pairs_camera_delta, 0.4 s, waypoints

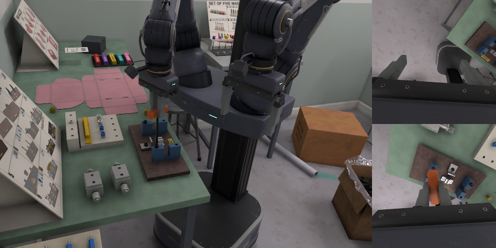R -82 -35 890, -7 84 53, -74 -40 54, 17. L 138 -12 701, -7 85 52, -75 -39 53, 110. Base. Camera 633, 7 -85 -52

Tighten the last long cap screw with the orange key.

R: position x=+0 y=+0 z=+0 rotation rx=+3.9 ry=-45.5 rz=-28.3 grip=-16 | L: position x=+0 y=+0 z=+0 rotation rx=-0.1 ry=+0.0 rz=+0.0
